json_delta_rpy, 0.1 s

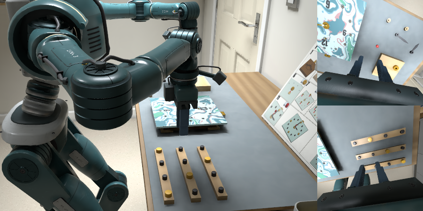R 348 -260 120, 1 0 -100, 1 -100 0, 31. L 438 182 129, 0 1 -100, -15 99 1, 39. Base. Camera 218 -958 498, 9 91 -41, 99 -10 0

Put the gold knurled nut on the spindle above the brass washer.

{"left": {"position": {"x": 5.2, "y": 24.0, "z": -8.7}, "rotation": {"roll": 0.0, "pitch": 0.0, "yaw": 6.4}}}
